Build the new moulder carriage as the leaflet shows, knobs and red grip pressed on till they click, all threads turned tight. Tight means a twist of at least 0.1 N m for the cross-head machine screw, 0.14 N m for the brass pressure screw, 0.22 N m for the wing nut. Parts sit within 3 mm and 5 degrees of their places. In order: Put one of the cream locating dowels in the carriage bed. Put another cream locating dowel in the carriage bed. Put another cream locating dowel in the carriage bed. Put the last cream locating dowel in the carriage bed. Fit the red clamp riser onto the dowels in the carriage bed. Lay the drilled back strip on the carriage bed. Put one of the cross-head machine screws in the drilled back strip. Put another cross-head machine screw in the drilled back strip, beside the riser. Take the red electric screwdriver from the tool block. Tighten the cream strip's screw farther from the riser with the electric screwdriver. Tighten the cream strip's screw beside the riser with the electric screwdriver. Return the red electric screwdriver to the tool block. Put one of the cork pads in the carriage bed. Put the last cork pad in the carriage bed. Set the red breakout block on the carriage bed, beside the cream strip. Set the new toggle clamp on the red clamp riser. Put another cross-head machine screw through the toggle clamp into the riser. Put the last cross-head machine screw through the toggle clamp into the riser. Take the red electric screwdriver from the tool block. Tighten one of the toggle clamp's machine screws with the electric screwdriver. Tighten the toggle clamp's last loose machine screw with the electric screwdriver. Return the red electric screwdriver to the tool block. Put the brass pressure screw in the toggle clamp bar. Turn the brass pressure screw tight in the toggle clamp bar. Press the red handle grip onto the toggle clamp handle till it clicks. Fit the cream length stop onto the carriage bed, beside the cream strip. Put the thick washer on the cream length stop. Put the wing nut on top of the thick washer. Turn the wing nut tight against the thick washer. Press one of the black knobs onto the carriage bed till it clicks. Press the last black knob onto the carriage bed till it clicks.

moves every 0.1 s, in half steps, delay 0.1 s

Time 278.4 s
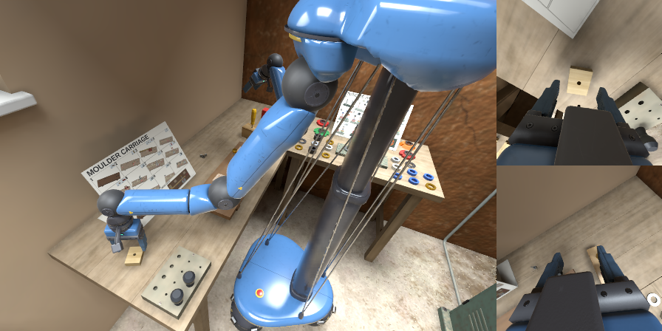C539 R513620567456576547573500568066e570631491 L417691365500600500600500509072e496622371

hold
L500526496
L500550491
L501556493
L499550498
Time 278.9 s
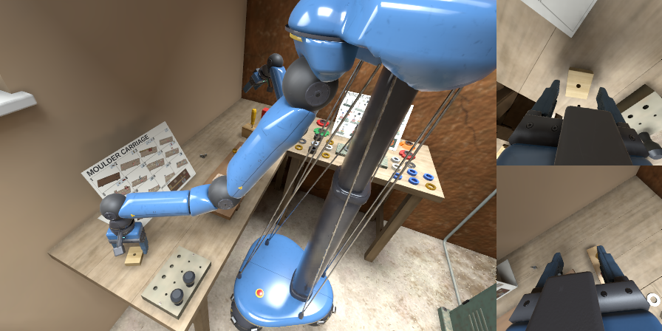C539 R513620567456576547573500568066e570631491 L417696364500600500600500509072e495622371

L500528500
hold
hold
L502500499500500500460
L500500500500500500460
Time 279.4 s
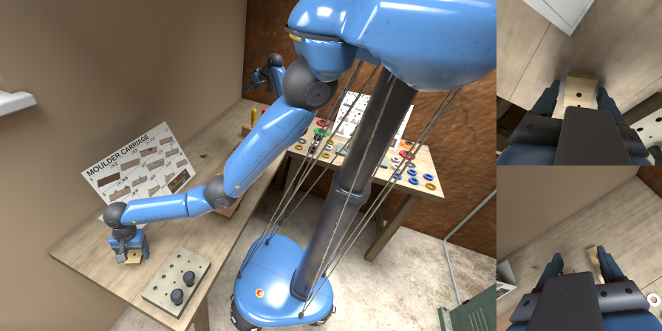C539 R513620567456576547573500568066e570631491 L417703364500600500600500509072e493621371

L500500500500500500460
hold
hold
L500500500500500500460
L500500500500500500490
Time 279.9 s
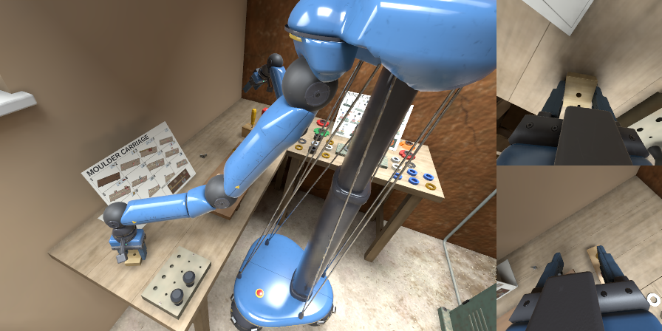C539 R513620567456576547573500568066e570631491 L417703364500600500600500509050e493621371

L500500500500500500490
L500500500500500500490
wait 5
L510476511500494500500
L523454529500486500500
L545458556500474500500
L566468579500464500500
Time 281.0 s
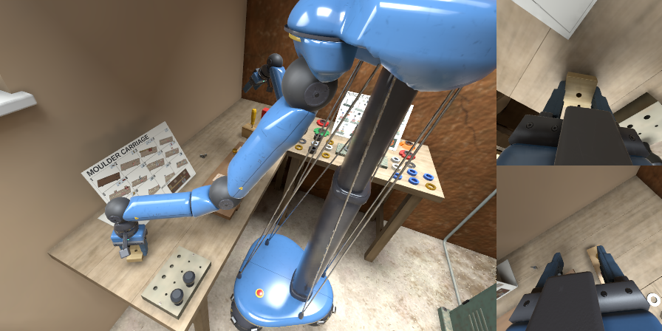C539 R513620567456576547573500568066e570631491 L419698366500600500599500514049e498623372

L575470588500460500500
L576472590502458499500
L574474591502456499500
L573472589501458497500
L575472588501458497500
